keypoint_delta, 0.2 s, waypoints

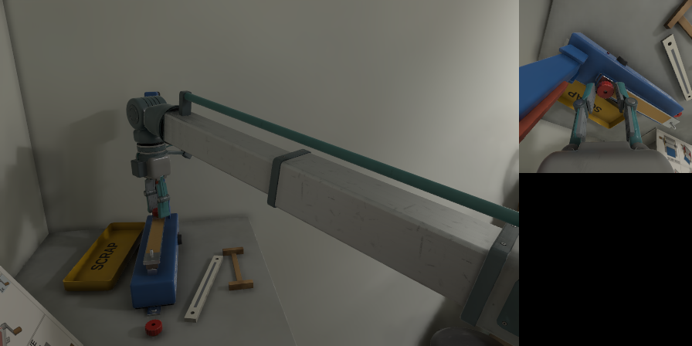R -244 347 819, 1 100 0, 72 0 -69, 35. Base. Camera 458, 0 30 95, 100 1 0

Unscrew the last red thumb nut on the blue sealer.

R501501500549499516449500484 B500500500
